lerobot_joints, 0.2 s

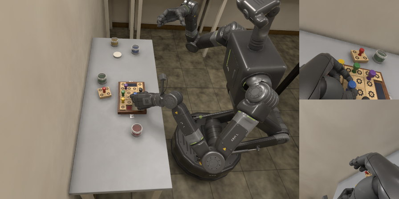R joints 38 36 18 134 -94 70 -98, 427 -174 299, 6 100 -6, 100 -6 3, 96, tips 15 -12 123, 21 106 124, 4 106 125, -13 107 122, -28 104 102. L joints 47 36 -36 118 27 -65 94, 581 96 52, 32 -72 -62, -91 -41 1, 6, tips 15 -32 124, 16 -60 125, 7 -45 63, -11 -43 56, -22 -42 51. Torso joints 155. Camera 586 764 851, -7 -63 -78, -100 -1 10
{"right_j1.pos": 38.4, "right_j2.pos": 36.1, "right_j3.pos": 17.8, "right_j4.pos": 134.2, "right_j5.pos": -94.1, "right_j6.pos": 69.6, "right_j7.pos": -98.0, "right_grip.pos": 100, "right_thumb_x.pos": 14.9, "right_thumb_y.pos": -11.9, "right_thumb_z.pos": 123.1, "right_index_x.pos": 21.1, "right_index_y.pos": 105.6, "right_index_z.pos": 124.2, "right_middle_x.pos": 3.9, "right_middle_y.pos": 106.2, "right_middle_z.pos": 125.3, "right_ring_x.pos": -12.6, "right_ring_y.pos": 106.7, "right_ring_z.pos": 121.6, "right_little_x.pos": -28.2, "right_little_y.pos": 104.3, "right_little_z.pos": 102.2, "left_j1.pos": 47.0, "left_j2.pos": 35.9, "left_j3.pos": -35.8, "left_j4.pos": 118.3, "left_j5.pos": 26.7, "left_j6.pos": -65.1, "left_j7.pos": 94.3, "left_grip.pos": 6, "left_thumb_x.pos": 15.0, "left_thumb_y.pos": -32.0, "left_thumb_z.pos": 123.9, "left_index_x.pos": 15.6, "left_index_y.pos": -60.0, "left_index_z.pos": 125.2, "left_middle_x.pos": 6.8, "left_middle_y.pos": -45.5, "left_middle_z.pos": 62.7, "left_ring_x.pos": -10.5, "left_ring_y.pos": -42.6, "left_ring_z.pos": 55.7, "left_little_x.pos": -22.1, "left_little_y.pos": -41.9, "left_little_z.pos": 51.1, "t1.pos": 154.6}

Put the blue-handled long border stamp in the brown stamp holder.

{"right_j1.pos": 38.4, "right_j2.pos": 36.1, "right_j3.pos": 17.8, "right_j4.pos": 134.2, "right_j5.pos": -94.1, "right_j6.pos": 69.6, "right_j7.pos": -98.0, "right_grip.pos": 100, "right_thumb_x.pos": 14.9, "right_thumb_y.pos": -11.9, "right_thumb_z.pos": 123.1, "right_index_x.pos": 21.1, "right_index_y.pos": 105.6, "right_index_z.pos": 124.3, "right_middle_x.pos": 3.9, "right_middle_y.pos": 106.2, "right_middle_z.pos": 125.3, "right_ring_x.pos": -12.6, "right_ring_y.pos": 106.7, "right_ring_z.pos": 121.6, "right_little_x.pos": -28.2, "right_little_y.pos": 104.3, "right_little_z.pos": 102.2, "left_j1.pos": 46.9, "left_j2.pos": 35.9, "left_j3.pos": -35.8, "left_j4.pos": 118.3, "left_j5.pos": 26.6, "left_j6.pos": -65.0, "left_j7.pos": 94.3, "left_grip.pos": 4, "left_thumb_x.pos": 15.1, "left_thumb_y.pos": -32.0, "left_thumb_z.pos": 123.9, "left_index_x.pos": 15.6, "left_index_y.pos": -59.5, "left_index_z.pos": 125.2, "left_middle_x.pos": 6.8, "left_middle_y.pos": -45.5, "left_middle_z.pos": 62.6, "left_ring_x.pos": -10.2, "left_ring_y.pos": -42.4, "left_ring_z.pos": 55.8, "left_little_x.pos": -21.3, "left_little_y.pos": -41.1, "left_little_z.pos": 51.0, "t1.pos": 154.6}
